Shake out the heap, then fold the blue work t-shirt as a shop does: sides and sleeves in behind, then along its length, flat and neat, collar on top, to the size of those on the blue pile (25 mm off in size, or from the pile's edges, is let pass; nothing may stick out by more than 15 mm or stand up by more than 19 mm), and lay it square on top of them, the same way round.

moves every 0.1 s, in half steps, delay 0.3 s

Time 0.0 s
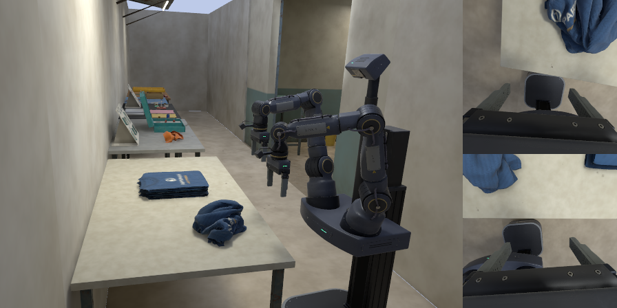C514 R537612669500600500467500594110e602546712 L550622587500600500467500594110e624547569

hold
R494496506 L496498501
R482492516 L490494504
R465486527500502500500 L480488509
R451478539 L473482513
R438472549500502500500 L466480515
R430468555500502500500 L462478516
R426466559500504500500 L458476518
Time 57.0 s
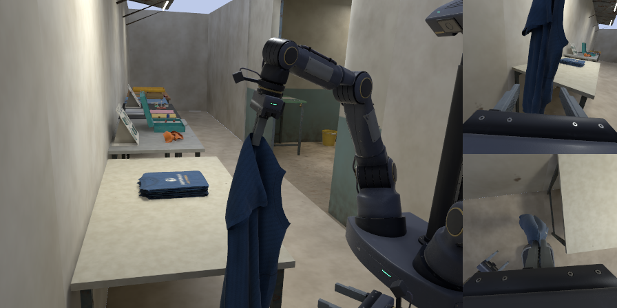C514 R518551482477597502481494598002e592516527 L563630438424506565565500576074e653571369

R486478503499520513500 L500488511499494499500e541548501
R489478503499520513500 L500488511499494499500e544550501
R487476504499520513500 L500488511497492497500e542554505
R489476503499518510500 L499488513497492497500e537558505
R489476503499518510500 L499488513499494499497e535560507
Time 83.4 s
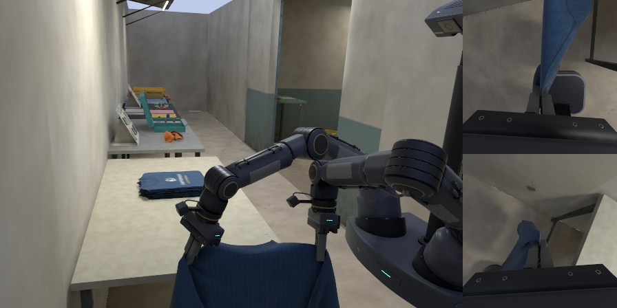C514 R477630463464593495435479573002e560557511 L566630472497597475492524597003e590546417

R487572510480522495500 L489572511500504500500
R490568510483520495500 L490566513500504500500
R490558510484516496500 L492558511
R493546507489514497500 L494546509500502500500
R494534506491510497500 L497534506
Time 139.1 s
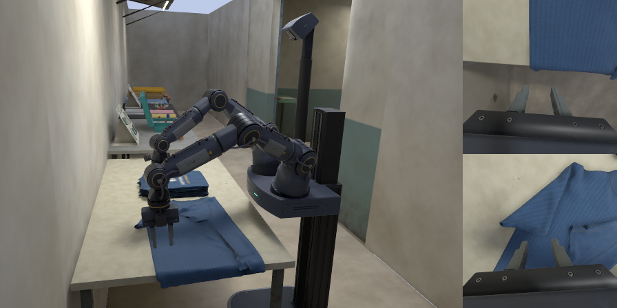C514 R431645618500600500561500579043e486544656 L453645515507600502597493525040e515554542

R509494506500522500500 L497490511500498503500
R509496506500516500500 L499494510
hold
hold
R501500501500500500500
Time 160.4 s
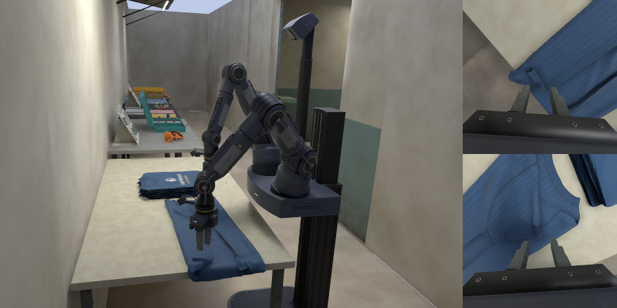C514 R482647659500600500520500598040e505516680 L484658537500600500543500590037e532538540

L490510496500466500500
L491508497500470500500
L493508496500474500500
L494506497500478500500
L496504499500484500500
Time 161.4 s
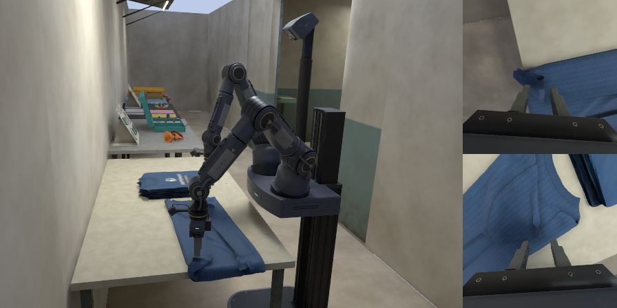C514 R482647659500600500520500598040e505516680 L479662535500600500500500600037e526541542

L497538503
L497534503
L499522504
hold
L501500501
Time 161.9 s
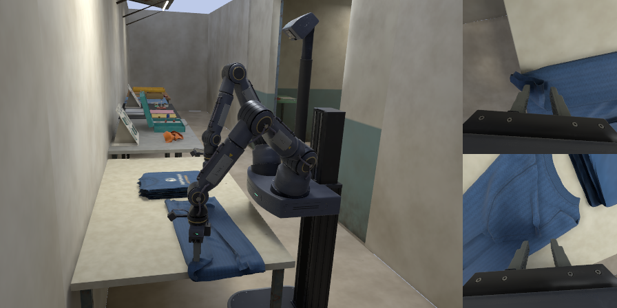C514 R482647659500600500520500598040e505516680 L478668536500600500501500600037e523544542

hold
L503500500500498500491
Le504502496
hold
hold
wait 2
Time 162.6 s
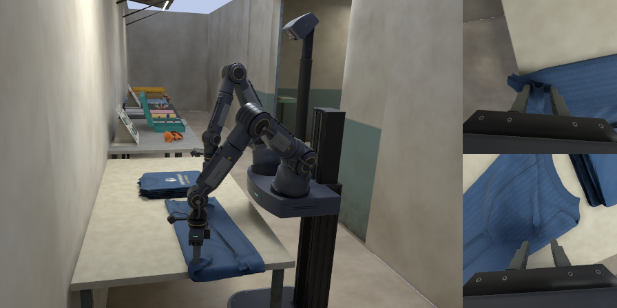C514 R482647659500600500520500598040e505516680 L478670536500600500500500600037e522546541

L500500500499502501492
hold
L501500501500500500500
hold
L501500501500500500490
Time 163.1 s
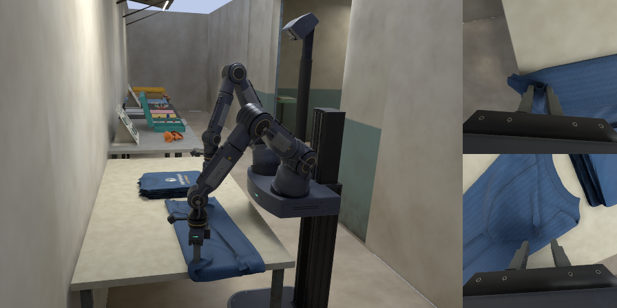C514 R482647658500600500520500598040e505516680 L478670536500600500500500600020e522546541

L501500501500500500490
hold
hold
L501498501500500500495
L501498501500500500495
L501500501500500500495
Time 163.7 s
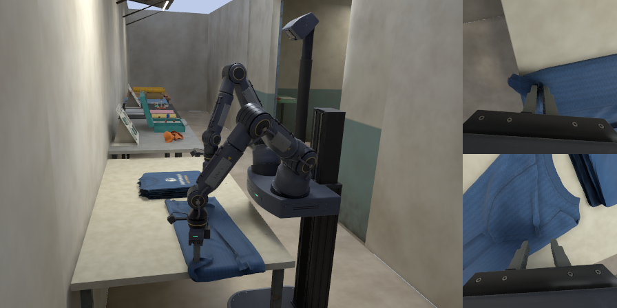C514 R482647659500600500520500598040e505516680 L478670536500600500500500600010e522546541

hold
hold
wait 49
L503492500500496500500
L506484500500490500500
L508476497499486501500
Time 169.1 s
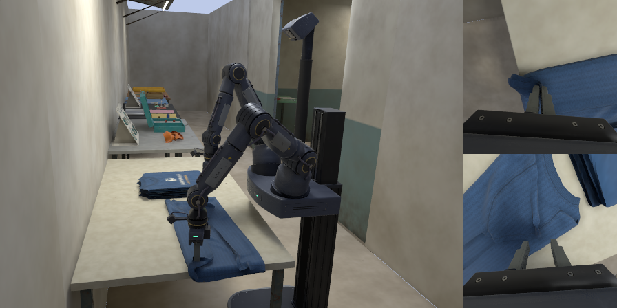C514 R482647659500600500520500598040e505516680 L478670536500600500500500600003e522546541

L511472497499480501500
L513472496500476500500
L514478497501474499500
L514486494500474500500
L515492493500474500500
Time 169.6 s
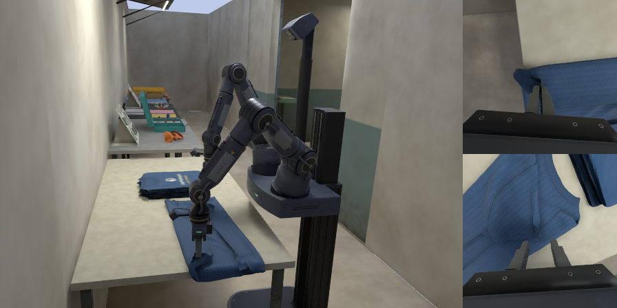C514 R482647659500600500520500598040e505516680 L480664535500600500488500599003e524543542

L515496493500474500500
L515496493500474500500
L515496493500474500500
L515496493500474500500
L514496494500474500500
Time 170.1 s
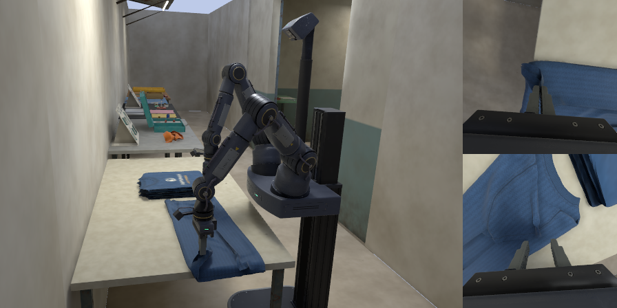C514 R482647659500600500520500598040e505516680 L483662533500600500465500594003e527539544

L515496493500474500500
L515496493500474500500
L515498493500474500500
L514498494500472500500
L515498493500472500500
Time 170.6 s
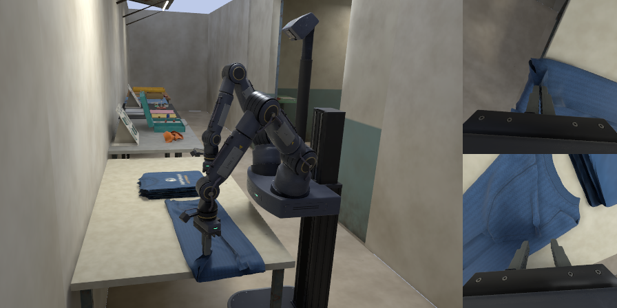C514 R482647659500600500520500598040e505516680 L487661531500600500444500583003e528537544

L514502494500474500500
L513508493500474500500
L511510494500474500500
L511510494500474500500
L511510494500474500500
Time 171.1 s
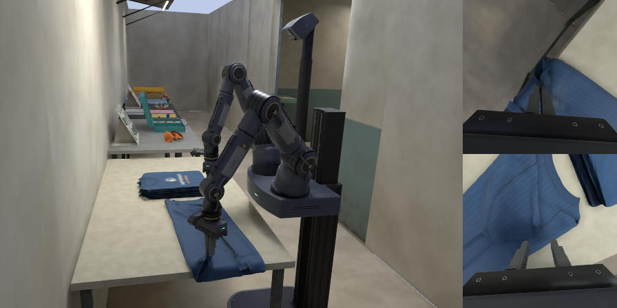C514 R482647659500600500520500598040e505516680 L490661529500600500426500567003e529536545

L511510494500474500500
L513510493499474501500
L514510494499474501500
L513510496500474500500
L511508494500474500500
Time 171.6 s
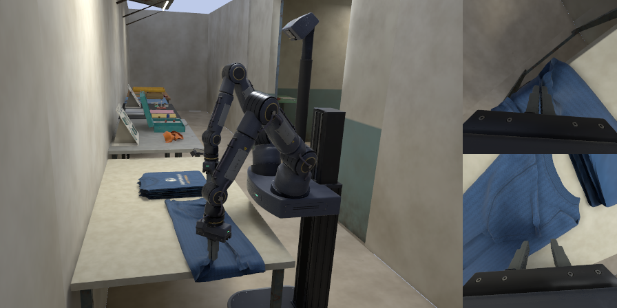C514 R482647659500600500520500598040e505516680 L493663527500600500412500548003e527537545

L510508493500474500500
L510508496500478500500
L510506496500484500500
L507504498500488500500
L504502499
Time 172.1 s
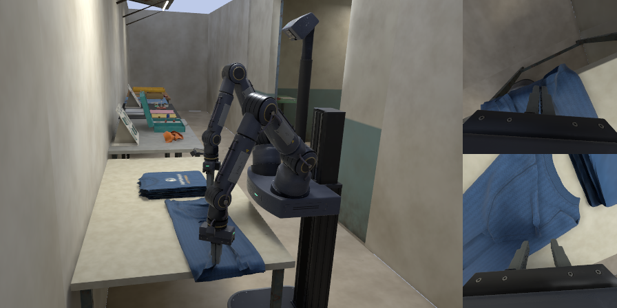C514 R482647659500600500520500598040e505516680 L496666526500600500404500526003e526538545

hold
hold
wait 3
L503502500500496500500
L503506500500494500500
L506510500500492500500
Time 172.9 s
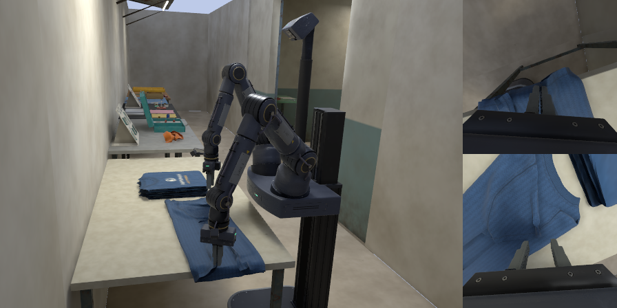C514 R482647659500600500520500598040e505516680 L497666525500600500402500520003e526538545

L507512498500490500500
L507512498500488500500
L506512497499488501500
L506510497499492501500
L504508499500494500500
